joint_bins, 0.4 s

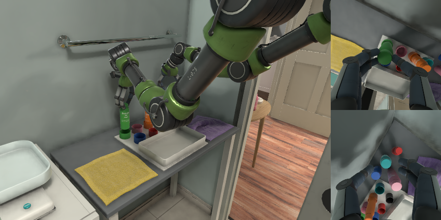R joints -4 44 55 18 -63 129, 792 -167 154, 14 -20 -97, -68 -73 6, 55, tips 0 -36 145, 12 36 147, -12 35 147. L joints -1 29 84 28 -89 122, 677 170 173, 7 11 -99, 47 -88 -7, 25, tips 0 21 145, 12 -22 147, -12 -21 146. Torso joints 609. Base. Camera -176 597 581, 72 -55 -41, -59 -81 5

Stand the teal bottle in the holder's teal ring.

128 129 125 129 131 127 95 128 132 128 128 124 128 128 125 128 128 128 127 128 129 128 20 128 128 128 128 128 128 128 128 128 128 128 128 128
